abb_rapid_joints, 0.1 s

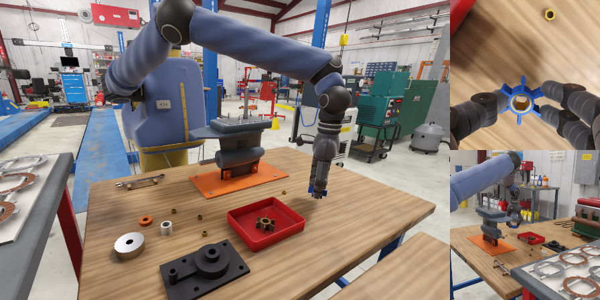R joints 114 -11 -124 64 -65 37 40, 866 229 64, 0 0 -100, -59 81 0, 33, tips 0 -29 176, 15 27 178, -15 27 178. Torso joints 443. Camera 1212 -310 384, -81 48 -33, 50 87 2
MoveAbsJ [113.7,-11.0,-123.8,63.7,-65.0,37.3,39.8], vmax, fine, tool0;
g_MoveTo 33.0;
Set_thumb [0.0,-28.5,176.4];
Set_index [15.2,27.1,177.7];
Set_middle [-15.2,27.0,177.9];
Set_torso [443.2];

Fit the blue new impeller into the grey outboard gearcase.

MoveAbsJ [117.7,-10.8,-123.2,64.1,-66.6,40.8,39.5], vmax, fine, tool0;
g_MoveTo 18.3;
Set_thumb [0.0,-17.0,172.9];
Set_index [15.2,18.4,175.4];
Set_middle [-15.2,16.7,175.3];
